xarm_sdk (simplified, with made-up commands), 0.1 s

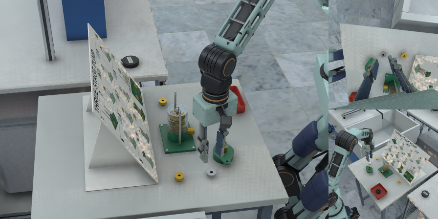R 427 342 85, -1 -1 -100, 83 55 -1, 36. Base. Camera 466 1402 1059, 6 -78 -62, -100 -8 0
arm.set_servo_cartesian([426.6, 341.9, 85.4, -179.4, 0.4, 123.5])
arm.set_gripper_position(221)
base.move(0.0, 0.0, 0.0)

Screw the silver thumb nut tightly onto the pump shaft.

arm.set_servo_cartesian([425.2, 343.6, 60.4, -179.8, 0.1, 126.0])
base.move(0.1, 0.1, 0.0)
